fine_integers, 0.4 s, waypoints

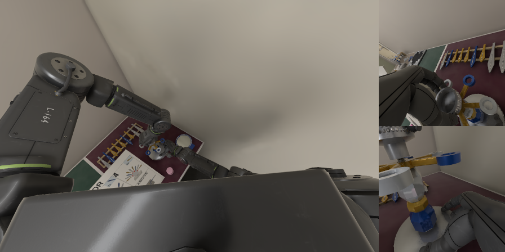R 389 148 26, -6 77 -64, 100 7 0, 49, tips 17 -2 105, 16 81 106, 6 38 53, -8 36 47, -18 35 43. L 383 176 173, 0 0 -100, 23 -97 0, 41, tips 13 -9 105, 21 -63 106, 5 -62 106, -8 -36 47, -18 -35 42. Base. Head -5 61. Camera 117 -6 782, 48 -4 -87, -9 -100 0
38886,14759,2635,-16254,-17537,-7649,4894,1723,-246,10488,1554,8051,10604,560,3764,5298,-819,3556,4690,-1836,3502,4279,38297,17589,17337,31185,3603,-6,4098,1252,-877,10479,2067,-6298,10554,494,-6172,10582,-844,-3587,4665,-1827,-3508,4237,0,0,0,-863,10636

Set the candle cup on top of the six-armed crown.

38775,14934,2090,-16297,-17632,-7550,3447,1325,1352,10588,1343,6495,10704,562,3769,5295,-830,3496,4710,-1772,3391,4374,38409,17422,17287,29752,9833,56,5441,1247,-288,10479,2016,-7280,10548,495,-7227,10526,-863,-3521,4732,-1765,-3417,4321,-27,22,2,-864,10631
